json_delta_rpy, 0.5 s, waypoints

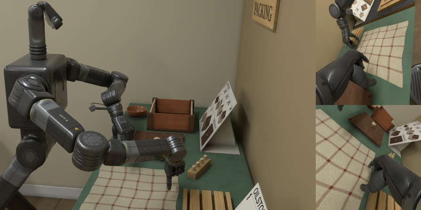R 524 -184 43, 0 0 -100, 13 99 0, 43, tips 15 7 124, 15 86 126, 6 44 74, -10 40 66, -21 40 60. L 320 -9 104, 0 0 -100, -58 82 0, 42, tips 15 -8 125, 15 -86 126, 6 -44 75, -10 -40 66, -22 -39 60. Base. Camera 416 -1389 766, 4 95 -32, 100 -3 3

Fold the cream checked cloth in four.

{"right": {"position": {"x": 0.3, "y": -0.4, "z": 1.0}, "rotation": {"roll": -0.1, "pitch": -0.1, "yaw": 0.0}, "thumb": {"thumb_x": -0.3, "thumb_y": 0.2, "thumb_z": 0.4}, "index": {"index_x": -0.1, "index_y": 0.2, "index_z": 0.0}, "middle": {"middle_x": 0.0, "middle_y": 0.0, "middle_z": 0.1}, "ring": {"ring_x": 0.4, "ring_y": 0.0, "ring_z": -0.1}, "little": {"little_x": 0.3, "little_y": 0.0, "little_z": 0.2}}, "left": {"position": {"x": -62.0, "y": -114.3, "z": -29.3}, "rotation": {"roll": -0.1, "pitch": 0.0, "yaw": -34.3}, "thumb": {"thumb_x": 0.2, "thumb_y": -0.2, "thumb_z": -0.1}, "index": {"index_x": 0.0, "index_y": -0.2, "index_z": 0.0}, "middle": {"middle_x": 0.0, "middle_y": 0.0, "middle_z": 0.1}, "ring": {"ring_x": -0.1, "ring_y": -0.3, "ring_z": 0.7}, "little": {"little_x": 0.4, "little_y": 0.2, "little_z": 0.5}}}
